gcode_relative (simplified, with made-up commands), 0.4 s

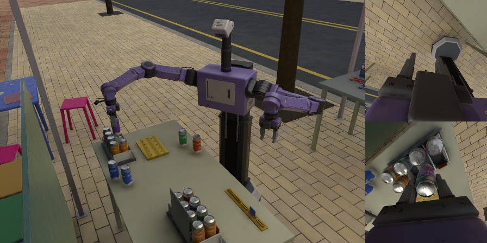R 575 -488 204, 0 0 -100, -77 -64 0, 49. L 351 390 227, 0 0 -100, -6 -100 0, 53. Base. Camera 1603 759 1057, -71 -51 -49, -55 83 -6

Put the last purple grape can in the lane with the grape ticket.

T1 G91 G1 X0.1 Y0.7 Z-59.4 A0.0 B0.0 C0.0 S40.8
